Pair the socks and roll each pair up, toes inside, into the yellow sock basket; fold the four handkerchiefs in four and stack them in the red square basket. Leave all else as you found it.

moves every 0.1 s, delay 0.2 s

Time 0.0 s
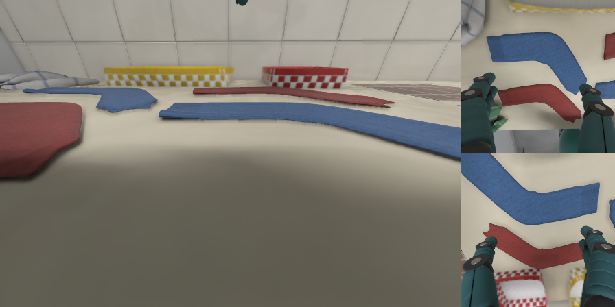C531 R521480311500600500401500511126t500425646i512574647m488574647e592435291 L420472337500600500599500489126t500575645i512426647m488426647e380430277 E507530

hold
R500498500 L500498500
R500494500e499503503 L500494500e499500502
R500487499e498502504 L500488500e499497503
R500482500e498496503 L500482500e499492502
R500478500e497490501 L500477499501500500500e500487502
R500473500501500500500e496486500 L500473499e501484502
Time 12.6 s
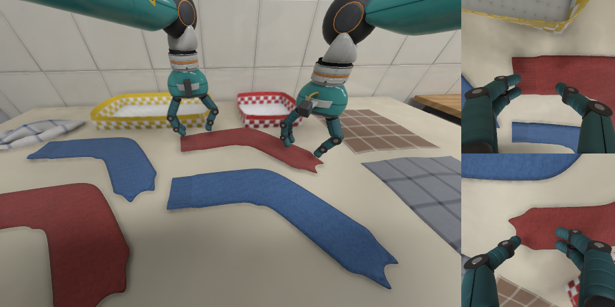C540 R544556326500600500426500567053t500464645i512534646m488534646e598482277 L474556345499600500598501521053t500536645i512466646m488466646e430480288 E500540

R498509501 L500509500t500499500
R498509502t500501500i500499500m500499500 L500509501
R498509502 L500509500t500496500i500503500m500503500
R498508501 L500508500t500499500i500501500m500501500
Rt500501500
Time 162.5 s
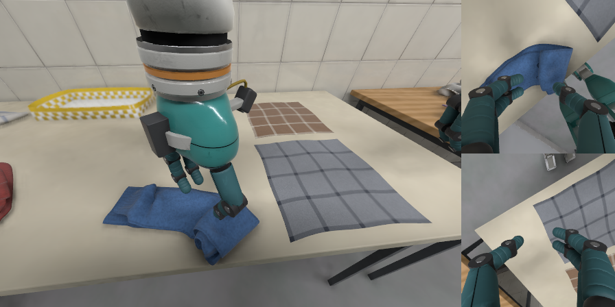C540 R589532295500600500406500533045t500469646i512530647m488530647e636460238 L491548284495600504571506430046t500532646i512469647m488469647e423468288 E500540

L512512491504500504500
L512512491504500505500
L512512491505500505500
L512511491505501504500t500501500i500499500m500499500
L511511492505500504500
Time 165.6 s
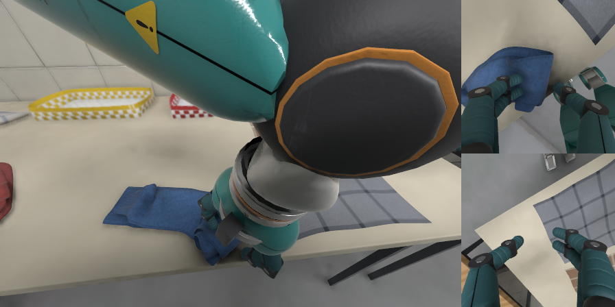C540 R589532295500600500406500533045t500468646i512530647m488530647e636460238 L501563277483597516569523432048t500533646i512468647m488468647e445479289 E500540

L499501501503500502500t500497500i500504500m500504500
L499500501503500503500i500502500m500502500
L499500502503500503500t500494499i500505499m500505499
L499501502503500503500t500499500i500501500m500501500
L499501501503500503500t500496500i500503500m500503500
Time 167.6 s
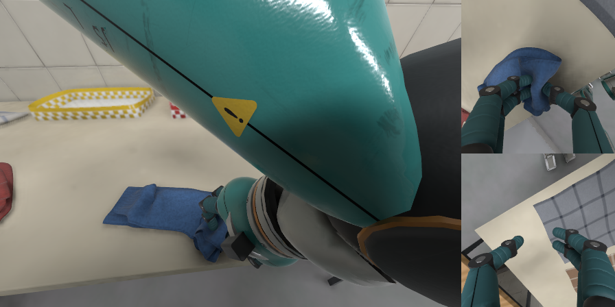C540 R589532295500600500406500533045t500469646i512530647m488530647e636460238 L498564279469590531564544437010t500512643i512485645m488485645e456478288 E500540

L500499500499500499500t500491497
L499496501494499495500m500508498
L497492503489498490500i500509497m500508497
L496490503487498487500t500490496m500509497
L496489503487498486500
L496490504487497486500
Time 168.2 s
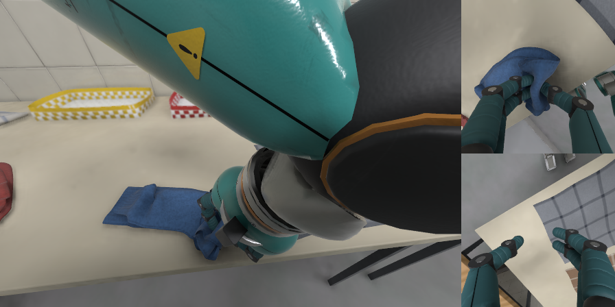C540 R589532295500600500406500533045t500468646i512530647m488530647e635460238 L498562279475594524568534435007t500510643i512487645m488487645e449477290 E500540

L495491504487497486500
L495493504490496488500t500489495i500508497
L495496504493495491500
L496497503495495493500i500508497
L495497503495495493500
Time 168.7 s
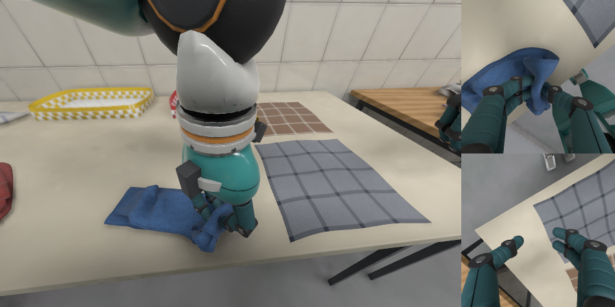C540 R589532295500600500406500533045t500468646i512530647m488530647e636460238 L496557281499600501576502435006t500511644i512488645m488488645e427476289 E500540

L495498503495495492500
L495498503495495492500
L494498504495495493500
L494498504495495493500
L495498504496494492500
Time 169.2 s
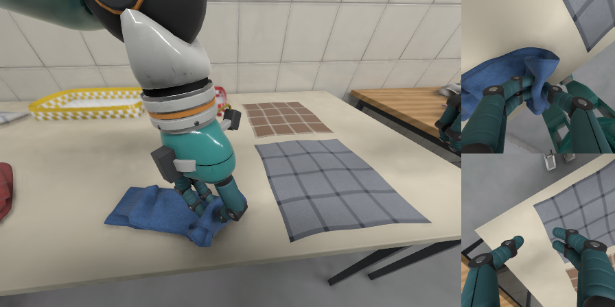C540 R589532295500600500406500533045t500468646i512530647m488530647e636460238 L494556282513599493581485443006t500511644i512488645m488488645e415477285 E500540

L495498504495494492500
L494498504495495492500m500508497
L494499503495495493500
L495499503495495493500
L495499503495495492500
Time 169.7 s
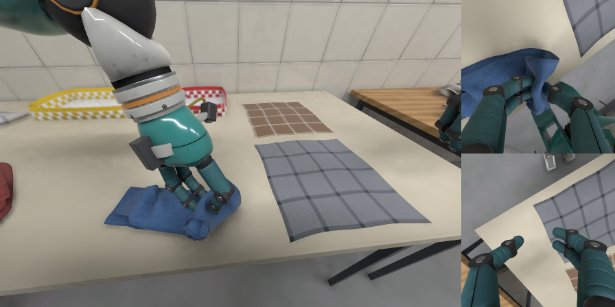C540 R589532295500600500406500533045t500468646i512530647m488530647e636460238 L491554284528595486583469453006t500511644i512488645m488488645e404479280 E500540

L494499504496495492500
L494500504496495492500
L492502504496493490500
L490503504496492488500
L489505504496491487500
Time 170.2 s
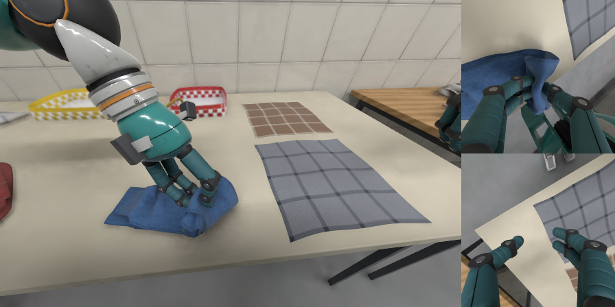C540 R589532295500600500406500533045t500468646i512530647m488530647e636460238 L488554286542589482581454464006t500511644i512488645m488488645e396482275 E500540

L489506504497491487500
L489507504497491487500
L489506504497491487500
L489507504497491487500
L489507504497492487500
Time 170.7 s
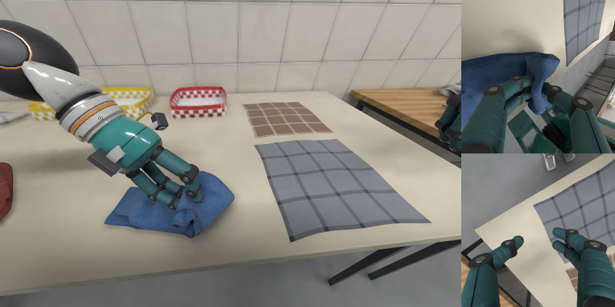C540 R589532295500600500406500533045t500469646i512530647m488530647e636460238 L483556288564576485573435480006t500511644i512488645m488488645e384489263 E500540

L489507504496492487500
L489506504497492488500
L493504503498494492500
hold
L501500500
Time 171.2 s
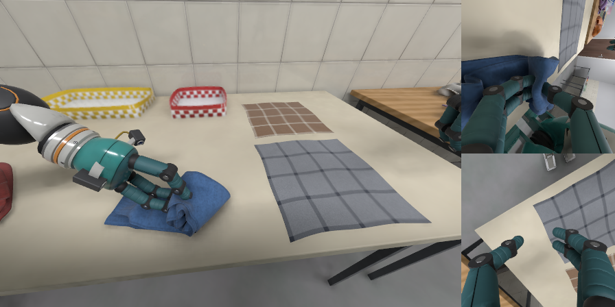C540 R589532295500600500406500533045t500468646i512530647m488530647e636460238 L478559290581558492558419494005t500511644i512489645m488488645e378498250 E500540

hold
hold
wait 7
L501502500
L502504500
L503505500500499500500
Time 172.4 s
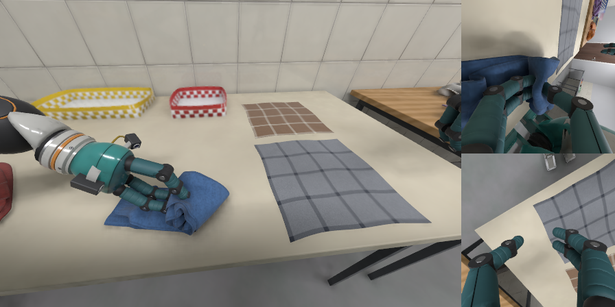C540 R589532295500600500406500533045t500469646i512530647m488530647e636460238 L477560290583556494556417496005t500511644i512489645m488488645e378499249 E500540

L503504501
L501503501500500503500e501493507
L498501500500500507500
L497499500501500509500
L496499500501500510500
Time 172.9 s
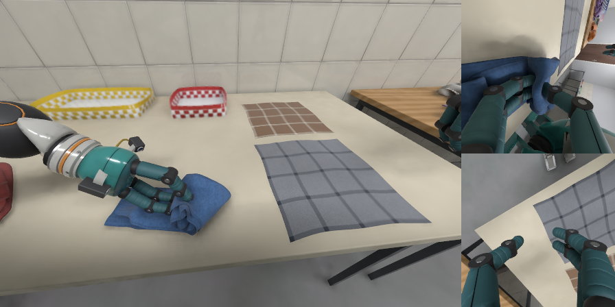C540 R589532295500600500406500533045t500469646i512530647m488530647e636460238 L478562291582557494557418496005t500511644i512489645m488488645e379499250 E500540

L497499500501500509500t500493497i500505499m500506499
L497499500501500508500t500501500i500499501m500500501
L497499500500500510500t500506501i500496501m500497501
L498499500500500511500t500508502i500494501m500494501
L498499500501500512500t500508502i500494501m500494501
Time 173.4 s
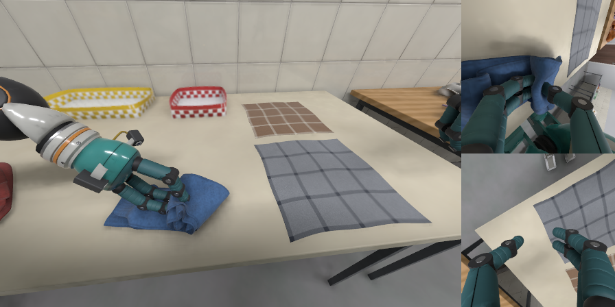C540 R589532295500600500406500533045t500469646i512530647m488530647e636460238 L476562291571570495570428495007t500511644i512488646m488487646e379490256 E500540

L498500500501500512500t500507501i500495500m500495500
L498499500501500512500t500503500
L498499500500500512500t500502500i500497500m500497500
L498499500500500512500t500501499i500497500
L498500500501501512500t500503500i500496500m500496500
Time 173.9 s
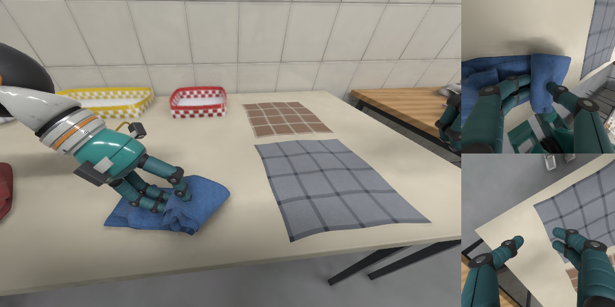C540 R589532295500600500406500533045t500468646i512530647m488530647e636460238 L475561291555583497583445494024t500522646i512481646m488481647e382483262 E500540

L498500500501501512500
L497499501501500512500t500504500i500496500m500496500
L498499500501500512500m500497500
L498499500501500512500t500504500i500496500m500497500
L500493500501500511500t500504500i500496500m500496500
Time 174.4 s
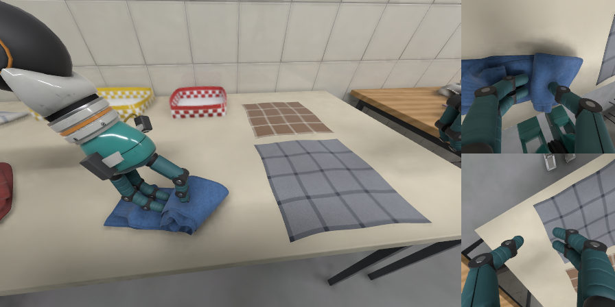C540 R589532295500600500406500533045t500469646i512530647m488530647e636460238 L473561291536593497593464494032t500525646i512476646m488476647e388479269 E500540

L501487500501500510500i500496500m500496500
L503483499500500510500t500505500i500495500m500495500
L503480499500500512500
L504478499501500513500t500506500i500495500m500494500
L504478500501500512500t500503500m500496500e523481515
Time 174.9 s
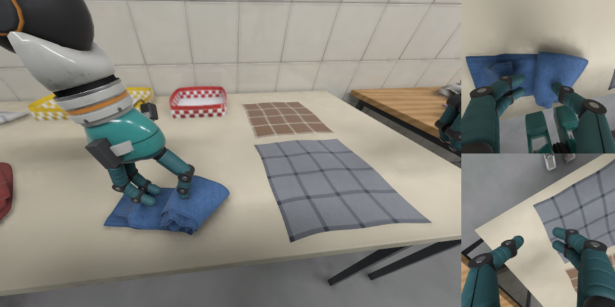C540 R589532295500600500406500533045t500468646i512530647m488530647e636460238 L473557291516599499598483493043t500530646i512471647m488471647e395475275 E500540

L503481500500500511500t500506500i500494500m500494500
L502485500500500509500t500504500
L502491499500500505500
L501497500
L500500500
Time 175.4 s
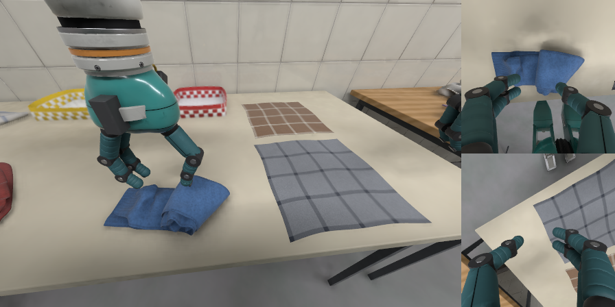C540 R589532295500600500406500533045t500468646i512530647m488530647e636460238 L474546291496600500600504493057t500537646i512464647m488464647e406467282 E500540

hold
hold
L506504500500500501500t500502500i500498500m500498500
L512508499500500503500t500503500i500497500m500497500
L514510499501500504500
L514509500501500504500t500503500i500497500m500496500
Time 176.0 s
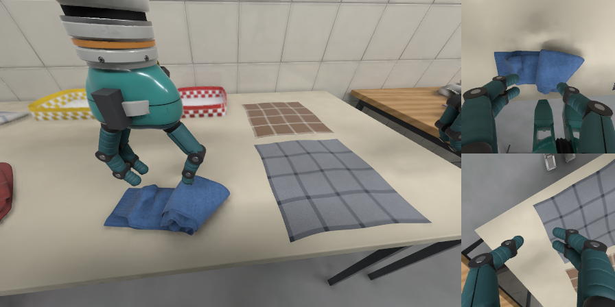C540 R589532295500600500406500533045t500469646i512530647m488530647e636460238 L475546291494600500600506493059t500539646i512462647m488463647e408467283 E500540

L514509500500500503500
L514509499500500503500t500503500i500497500m500497500
L513510499500500503500
L514509500501500503500t500503500i500496500m500497500
L513509500501500503500i500497500
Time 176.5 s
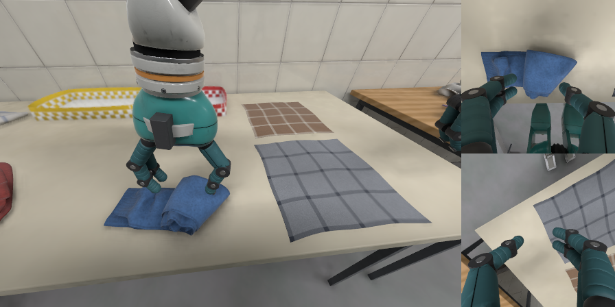C540 R589532295500600500406500533045t500468646i512530647m488530647e636460238 L482551291487599500599513493067t500542646i512459647m488458647e419471287 E500540

L511510500501500503500t500502500
L507510500500500503500
L504510499
L502511500500500501500
L501511500
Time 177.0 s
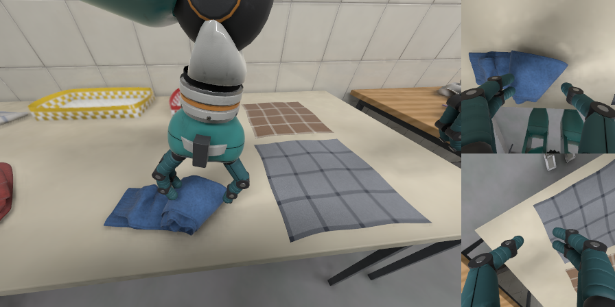C540 R589532295500600500406500533045t500468646i512530647m488530647e636460238 L488556291482598501598518493073t500545646i512455647m488456647e429474289 E500540

L500511500500500501500
L500510500
L500506500500500501500
L500502500
hold
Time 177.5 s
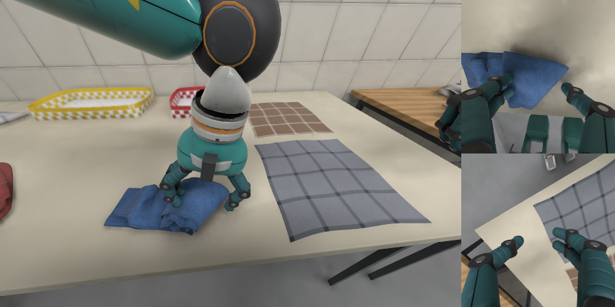C540 R589532295500600500406500533045t500468646i512530647m488530647e636460238 L489562290480598501598520493073t500546646i512455647m488455647e431478289 E500540

hold
hold
L500501500
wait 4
L500501500
hold
hold
hold
L500501500501500499500i500501500m500501500
L500501501t500497500i500504500m500504500
